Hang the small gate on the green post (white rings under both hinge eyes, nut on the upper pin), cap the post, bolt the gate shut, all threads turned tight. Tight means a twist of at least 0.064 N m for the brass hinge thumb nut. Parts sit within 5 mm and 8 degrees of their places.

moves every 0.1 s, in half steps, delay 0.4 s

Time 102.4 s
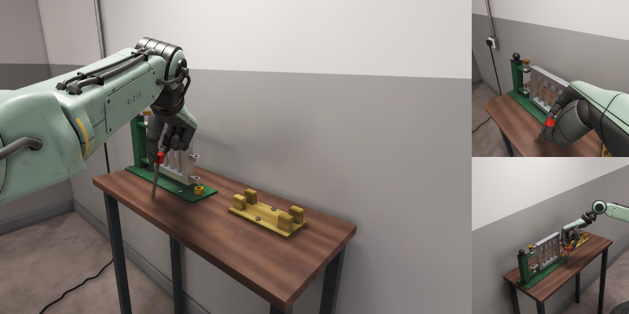C519 R457547407462591518542499591006t519538649i521574650m508552586r487549577e448512286

hold
R502480500498506496500t501504499i501496499
R508460497493514493500t501508498i501492498m500500498r500501498
R523444492489516489500t502512496i502488496m500500496r500500497
R541436491487518487500t502513496i502487496r500500497
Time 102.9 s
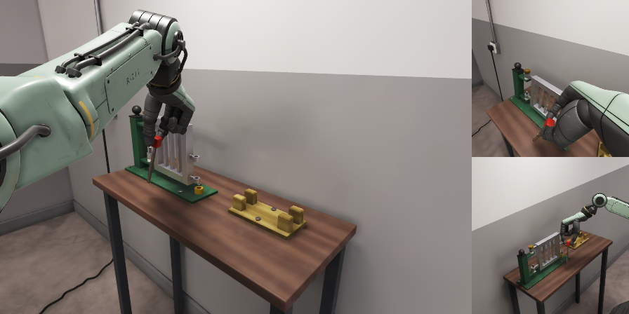C519 R456539408462591518542499591006t519538649i521574650m508552586r487549577e449512288

R560434499487520487500m500500496r500500497
R571440508487520489500t501513497m500500496r500501497
R572450516489520491500r500501497
R568464523491520493500m500500496r500501497
R548492518494516497500
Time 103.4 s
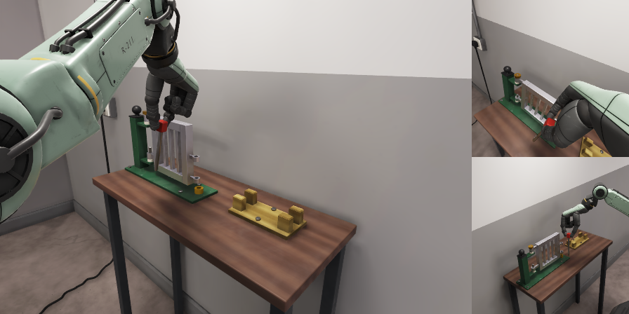C519 R461527406471594516552502585005t520539648i521572650m508552583r487549574e450512293

R525512510498512498500m500501497r500501497
R510514503
hold
hold
hold
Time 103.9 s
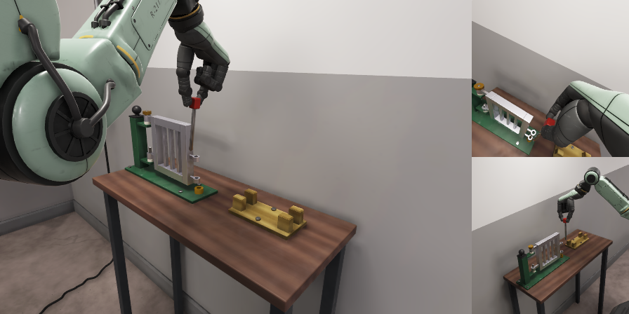C519 R479517410480597512567505574004t520539649i521572650m509553578r486550570e455511310

hold
R497502508500500498500
R493506519500500494500
R492506523502500494500
R494506523502500494500
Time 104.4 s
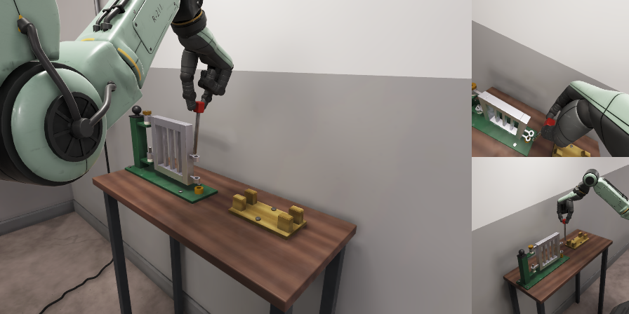C519 R480519410481597512569505572005t520539649i521572650m509553576r486551568e455511310

R495508514
R498510506
R500512500
R500510500
R500510500
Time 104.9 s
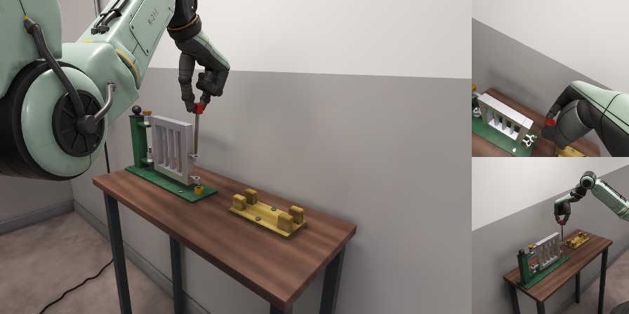C519 R479520414484598512569502572005t520539649i521572650m509553576r486551568e454510312

R500510500
hold
hold
hold
R496516500500500496500
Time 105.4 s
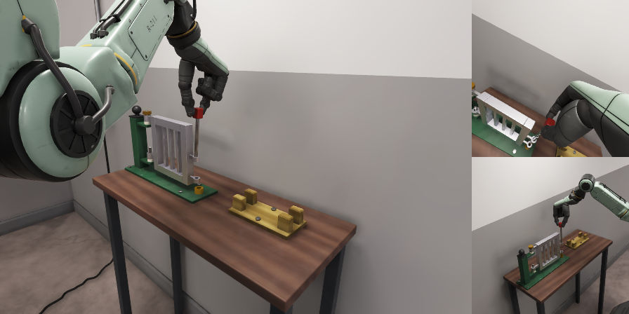C519 R479523416485598512569501572005t520539649i521572650m509553576r486551568e454510311

R492534501500500494500
R492542501500500494500
R492540501500502494500
R494536500500502494500
R496530500
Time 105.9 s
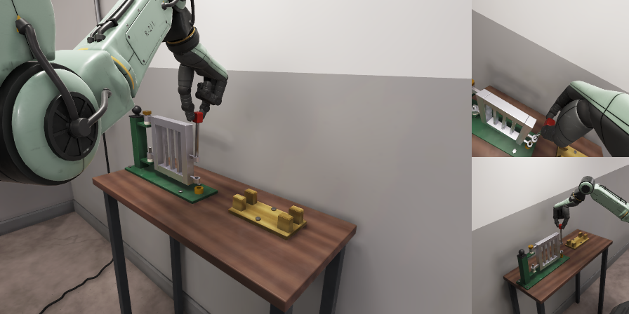C519 R478527416487598512569500572005t520539649i521572650m509553576r486551568e454511309

R498522500
R500516500
R500510500
hold
hold
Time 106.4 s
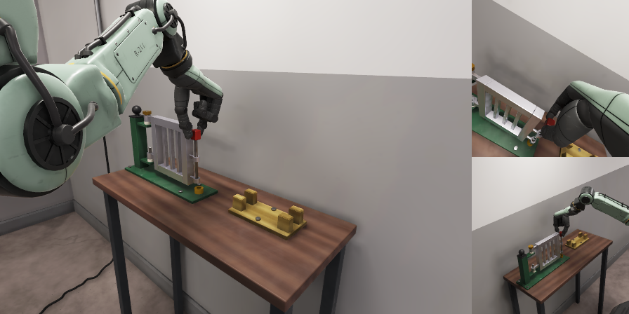C519 R477537416491599512570498571005t520539649i521572650m509553576r486551568e452511305

Rt503513496r500501500
R500500500
R504510502500504500500
R506522503500506500500
R504524504500504500500
R502520502
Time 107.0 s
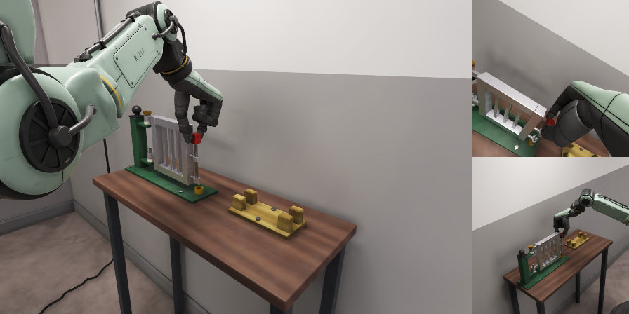C519 R477539416491599512570498571005t520539649i521572650m509553576r486551568e452511304

R502516500500502500500
R502516500
R500514500
R500514500
hold
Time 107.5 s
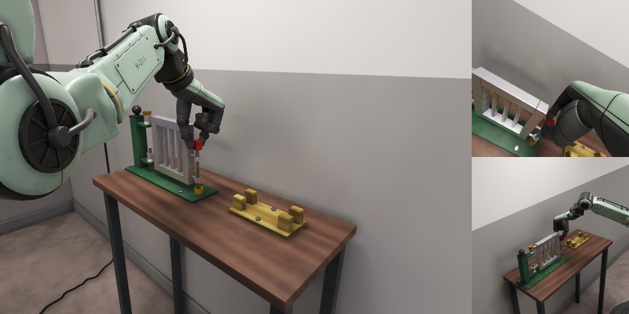C519 R478543417492599512572498569005t521539648i521572650m509553576r486552568e452511304

hold
Rt501512496
hold
Rt500509497i501491497
Rt500503499i500497499
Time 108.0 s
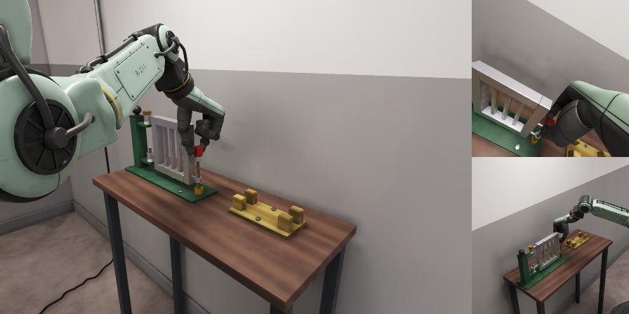C519 R478547417492599512573498569005t521539648i521573650m509553576r486552568e452511303

Rt501500500i500501500
Rt501500500
Rt500499500i500501500
Rt500499500i500501500
Rt500497500i500503500
Rt500493500i499507500m500500502r500499503
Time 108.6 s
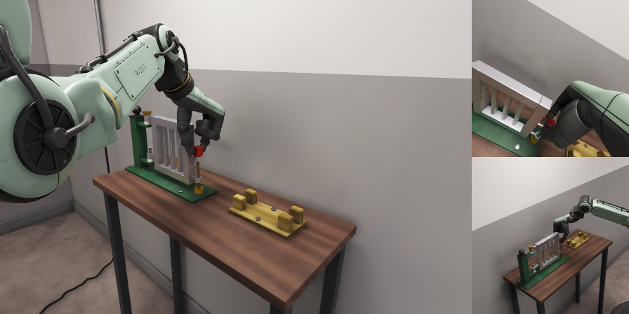C519 R478547417492599512573498569007t521538648i521574650m509553576r486552568e452512303

Rt499492500i499508500m500500505r500499506
Rm500497507r500499506
Rm499498509r500499507
Rm500498505r500499506
R500498498m500500503r500498505
R505484494502500500500m500500503
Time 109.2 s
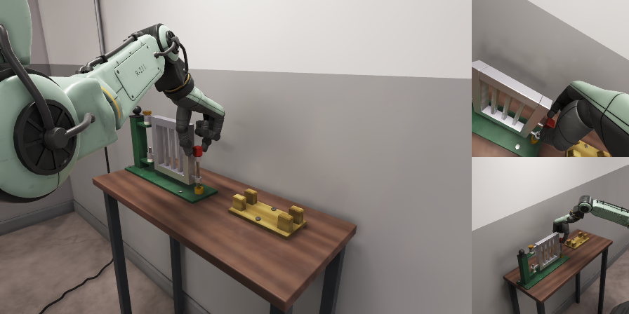C519 R478547417492599512573498569016t520532648i520581650m509553578r487551570e452512303

R513466485504500502500
R520448472504500506500m500501502
R525436462507500507500m500501501
R526432452509500509500m500501501
R523434444509500509500m500501501
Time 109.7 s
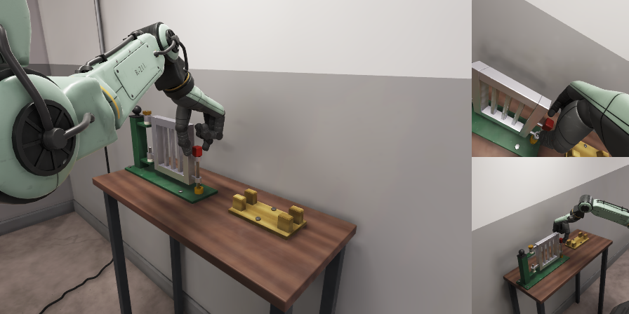C519 R479546416492599513573497569019t520529648i520584650m508551586r487549579e452512302

R521442440509500509500
R521456440509498507500
R516478451504498506500
R509494467502500504500
R505500486
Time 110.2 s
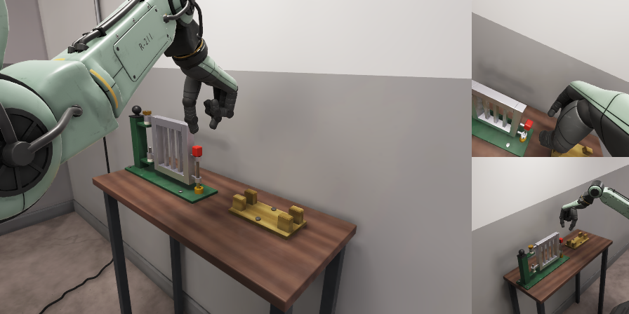C519 R484530407486597519573497569020t520529648i520584650m508552589r487548579e451512295

hold
hold
hold
hold
hold
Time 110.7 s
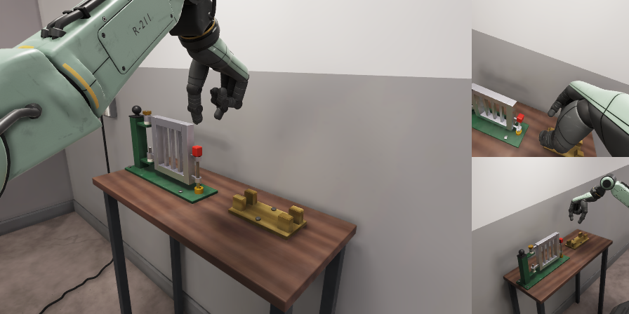C519 R488522394480595525572497569020t520529648i520584650m508552589r487548579e447512288

hold
hold
hold
hold
hold
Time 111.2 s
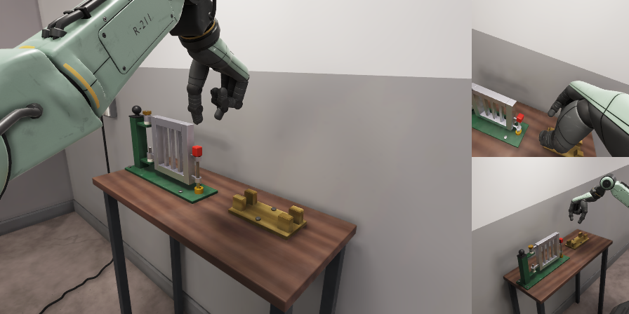C519 R488522394480595525572497569020t520529648i520584650m508552589r487548579e447512288

hold
hold
hold
hold
hold
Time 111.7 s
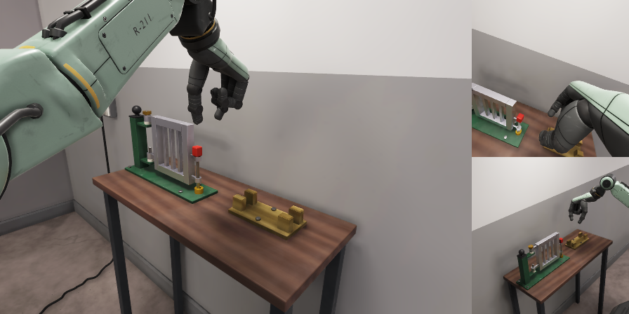C519 R488522394480595525572497569020t520529648i520584650m508552589r487548579e447512288

done
